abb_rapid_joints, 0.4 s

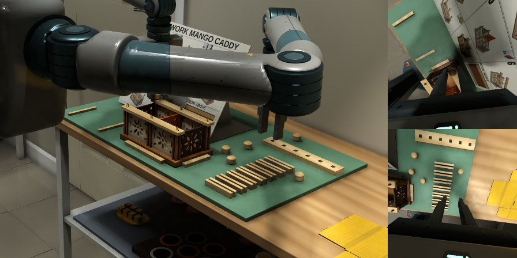R joints 94 67 -88 117 -86 94 50, 513 -386 165, 0 0 -100, -1 -100 0, 38. L joints 98 24 -100 112 95 -82 -22, 527 53 129, 0 0 -100, 95 -32 0, 31. Torso joints 667. Camera -596 -1293 747, 64 67 -38, 74 -67 5
T_ROB_R: MoveAbsJ [94.1,66.9,-88.0,116.7,-86.2,94.3,50.4], vmax, fine, tool0;
T_ROB_R: g_MoveTo 37.9;
T_ROB_L: MoveAbsJ [98.4,24.2,-99.5,111.8,94.7,-81.6,-22.1], vmax, fine, tool0;
T_ROB_L: g_MoveTo 30.9;
Set_torso [667.0];

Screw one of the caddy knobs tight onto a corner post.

T_ROB_L: MoveAbsJ [98.5,24.1,-99.5,111.7,94.8,-81.7,-20.2], vmax, fine, tool0;
T_ROB_L: g_MoveTo 0.0;
